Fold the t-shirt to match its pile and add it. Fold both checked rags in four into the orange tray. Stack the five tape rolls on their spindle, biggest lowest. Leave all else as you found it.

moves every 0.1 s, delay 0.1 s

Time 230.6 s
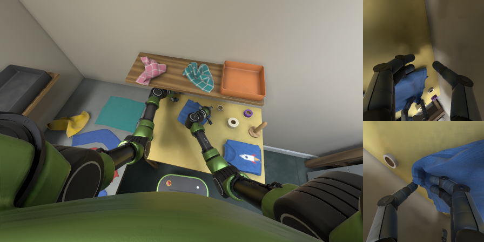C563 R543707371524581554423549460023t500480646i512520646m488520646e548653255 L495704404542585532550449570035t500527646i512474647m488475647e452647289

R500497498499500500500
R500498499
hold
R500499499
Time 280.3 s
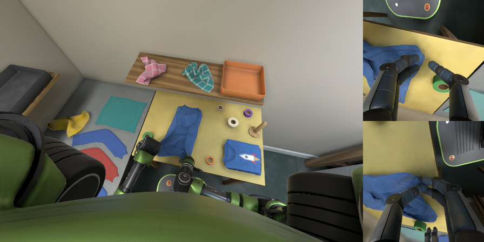C563 R505707289497596528461525411000t500499641i512505645m488504643e580648229 L456703305514598512402512516022t500521645i512480647m488482647e429643218

L506503502497506507500t500507501i500493500m500492500
L506504503497506508500t500504500i500496500
L506506503497506508500t500506500i500494500m500493500
L505506503497505507500t500502500i500497500m500496500
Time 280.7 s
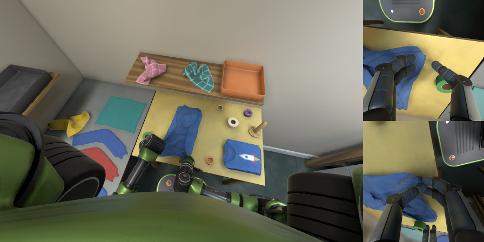C563 R505707289497596528461525411000t500499641i512505645m488504643e580648229 L457704305508599508403506522034t500527646i512475647m488476647e428645223

L504506502498504505500t500503500i500496500m500496500
L503504501499503504500
hold
hold
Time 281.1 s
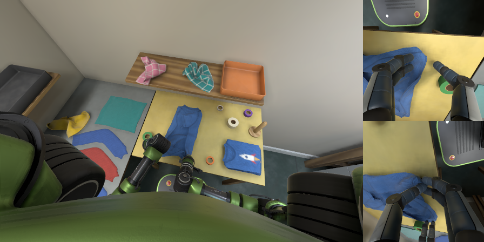C563 R505707289497596528461525411000t500499641i512505645m488504643e580648229 L459706306502600505403501526041t500530646i512471647m488471647e428646226

hold
hold
L500504500499500500500
L499508500
L499511500
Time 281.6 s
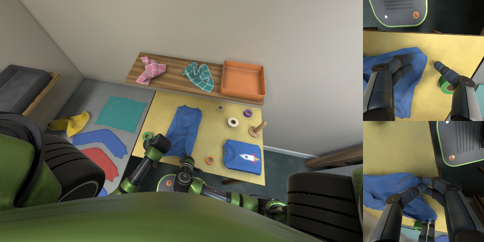C563 R505707289497596528461525411000t500499641i512505645m488504643e580648229 L459706306501600505404500527042t500530646i512471647m488471647e428647226

L499512499499500500500
L500511499
L500511500499500500500
L499508500
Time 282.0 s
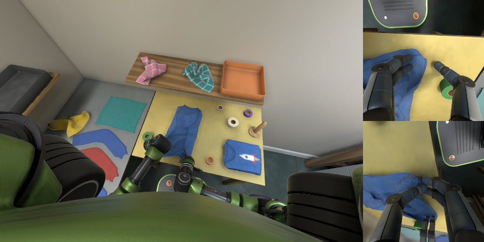C563 R505707289497596528461525411000t500499641i512505645m488504643e580648229 L458710306501600504404500527042t500530646i512471647m488471647e429647227

hold
Li500500499
hold
hold
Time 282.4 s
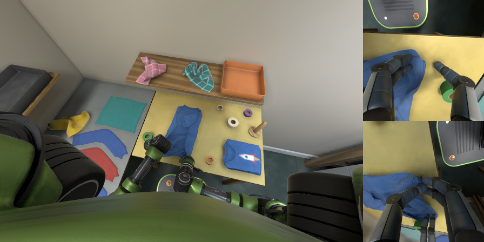C563 R505707289497596528461525411000t500499641i512505645m488504643e580648229 L458711306502600503404501527042t500530646i512471646m488471646e429647227

hold
L500501499
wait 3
L499500500
Lt500498499i500501500m500501500
Lt500493498i500505499m500505499
L500501500t500498500i500501500m500501500
Lt500493499i500505499m500506499
Lt500501501i500500501m500500501
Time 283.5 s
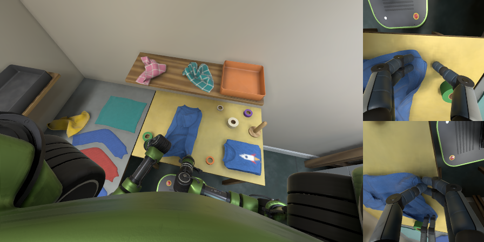C563 R505707289497596528461525411000t500499641i512505645m488504643e580648229 L458711306502600503404501527036t500526645i512473646m488473646e429647227

Lt500494499i500505500m500505500
Lt500502501i500501501m500501501
Lt500496500i500502500m500503500
Lt500501501i500501501m500502501
Lt500497500i500503500m500502500
Lt500499500
Lt500496499i500503499m500503499
Lt500490497i500508498m500508498
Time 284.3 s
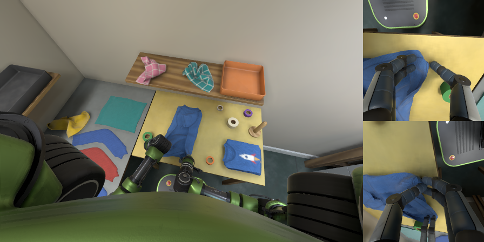C563 R505707289497596528461525411000t500499641i512505645m488504643e580648229 L458711306502600503404501527026t500521645i512478646m488477646e429647227

Lt500499500i500501500m500500501
Lt500495499i500505499m500504500
Lt500489496i500510497m500510498
L500501499t500484493i500513495m500513496
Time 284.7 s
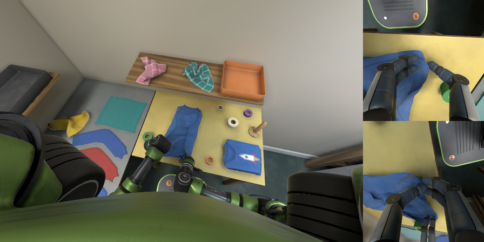C563 R505707289497596528461525411000t500499641i512505645m488504643e580648229 L458711306501600503404501527008t500511642i512486644m488485645e429647227

Lt500488495i500510497m500510497
Lt500497500i500504500m500503500
Lt500503503i500499502m500499501
Lt500504503i500498502m500498501
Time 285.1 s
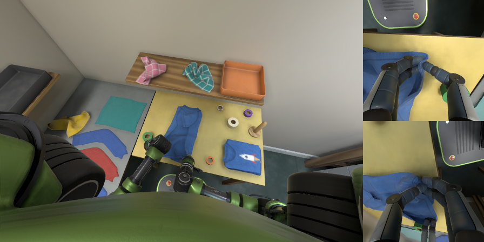C563 R505707289497596528461525411000t500499641i512505645m488504643e580648229 L458711306501600503404500527001t500507642i512490644m488489644e429647227

Lt500504503m500498502
L500501500t500503502i500498501
Lt500503502m500497502
Li500498501
hold
Lt500501500i500498501
L500500499t500503500i500497501
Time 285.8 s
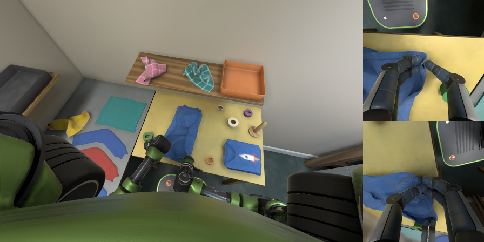C563 R505707289497596528461525411000t500499641i512505645m488504643e580648229 L458711306501600503404500527007t500512645i512488645m488488645e429647227

Lt500505501i500496502m500496502
L500501499i500495501m500495502
Lt500501501i500498501m500497502
L500501500
Lt500497499i500501500m500500501
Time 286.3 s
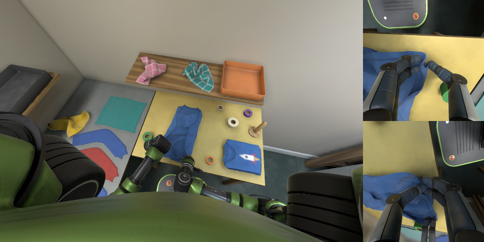C563 R505707289497596528461525411000t500499641i512505645m488504643e580648229 L458711306501600503404500527012t500516646i512486646m488488646e429647227

Lt500489495i500508497m500506498
Lt500482492i500513495m500512496
Lt500485493
L500500500t500486493i500511495m500512495
Li500510496
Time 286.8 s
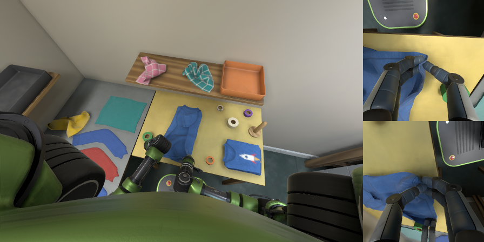C563 R505707289497596528461525411000t500499641i512505645m488504643e580648229 L458711306501600503404501527000t500507642i512494643m488491644e429647227

Lt500486493i500510496m500513495
L500501499i500510496
hold
Lt500485492i500510495m500513494
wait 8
L500501500 B500500501
R500500501 L500501502499501501500 B499498502
R499500502500501500500 L499501504 B498497504
R499500503500502500500 L499500506500502500500 B497495507
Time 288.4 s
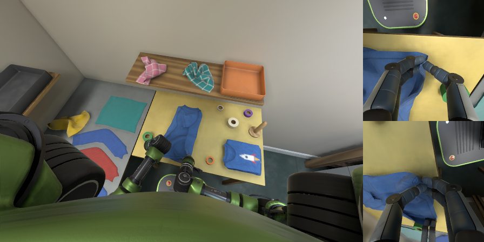C563 R505707289497596528461525411000t500499641i512505645m488504643e581648229 L458712306501600503404500527000t500507642i512495643m488492644e430647227

R498500504 L499500508500502500500 B496493509
R497499506500503500500 L499501510500503500500 B495491511
R497499507500503500500 L499501512500503500500 B494491513
R497500509500504500500 L499500514500504500500 B493490515
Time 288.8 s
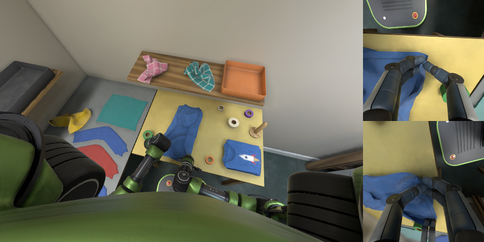C563 R504707290497596528460524412000t500499641i512505645m488504643e579649229 L458712308501600503404500528000t500507642i512495643m488492644e433648226

R496500510500504500500 L499500516500504500500 B492488516
R496500511500505500500 L499500518500505500500 B492487517
R497499511500505500500 L500501519500505501500 B492487518
R497500512501505500500 L500501520500505501500 B492486519
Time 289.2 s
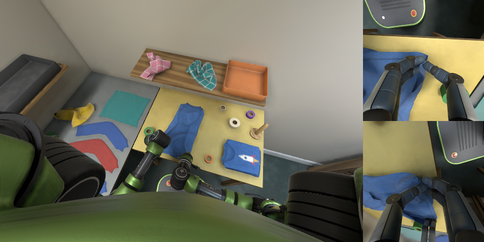C563 R508711290498596528456524414000t500499641i512505645m488504643e581653227 L463716310502600503405501533000t500507642i512495643m488492644e442653225

R496500513501505500500 L500500521500505500500 B491486519
R496500513500505500500 L500500520500505500500 B491486519
R496499513500505500500 L500500520500505500500 B491486519
R496499512500505499500 L500501519500505500500 B492486518
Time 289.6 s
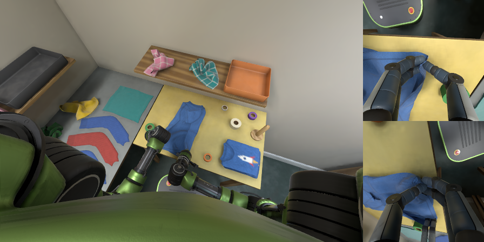C563 R504716299500596528451525416000t500499641i512505645m488504643e573659233 L459720321502600502407501537000t500507642i512495643m488492644e442658234

R497500511500504500500 L501501519500505500500 B492487517
R497499511500504500500 L501501518501504500500 B493489516
R498500510500504500500 L501500517501504500500 B493490515
R497500509500504500500 L501500515 B494490513
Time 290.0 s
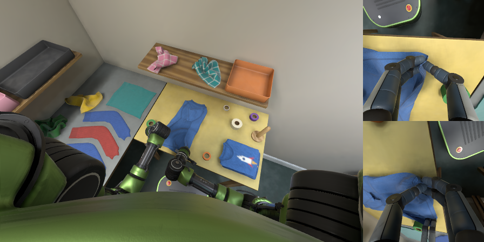C563 R505709299501596528446524419000t500499641i512505645m488504643e571653230 L462713324502600503410500543000t500507642i512495643m488492644e445652236

R497500508 L501500513500503500500 B495491511
R499500507500503500500 L501500510500503500500 B496493509
R499500506 L501501508 B497495507
L501501506 B498497505
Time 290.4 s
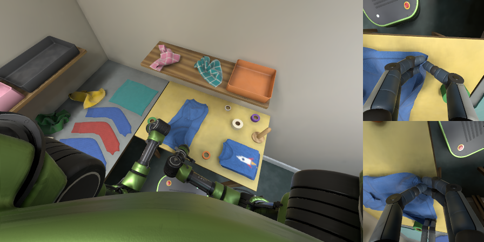C563 R502710304502596528444524421000t500499641i512505645m488504643e565654233 L459715331502600502411500546000t500507642i512495643m488492644e443654241

R499499502
hold
hold
hold
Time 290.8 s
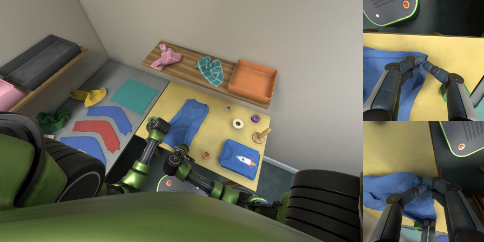C563 R500710308503596528443524421000t500499641i512505645m488504643e563654237 L458714335502600503412501547000t500507642i512495643m488492644e442654245

hold
L500500499
L500499499
R500500499 L499498499
R501500498 L498498499501500500500
R502501498 L496496499
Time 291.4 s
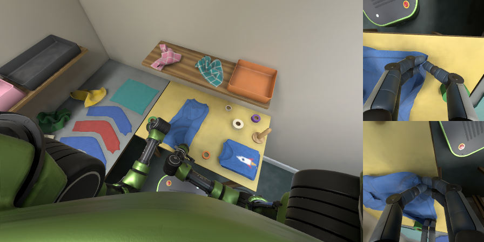C563 R500710308503596528443524421000t500499641i512505645m488504643e564654236 L458714335502600503412501547000t500507642i512495643m488492644e442654244

R503501497 L494495498
R503502497 L492495497501500499500
R503502496 L490495497501500498500
R503502496 L488496497500500497500
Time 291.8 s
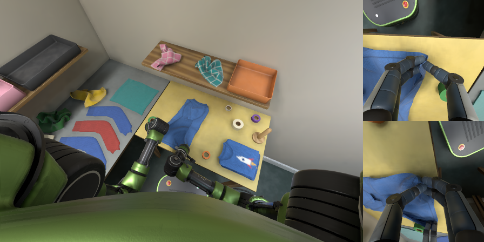C563 R501711307503596528443524421000t500499641i512505645m488504643e565654236 L456713334503600504412501547000t500506642i512495643m488492644e442654242

R503502496 L488497497499500496500
L489498497498500496500
R502501497 L491498497
L493499498499500498500
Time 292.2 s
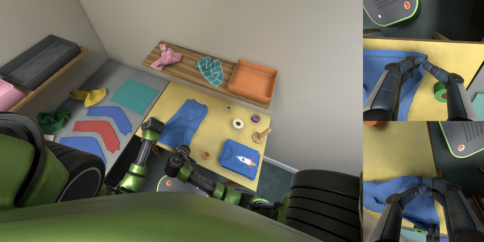C563 R502711307503596528443524421000t500499641i512505645m488504643e565654235 L453712334507600502412505547000t500506642i512495643m488492644e443654241

hold
hold
R501500499 L499499499
hold
hold
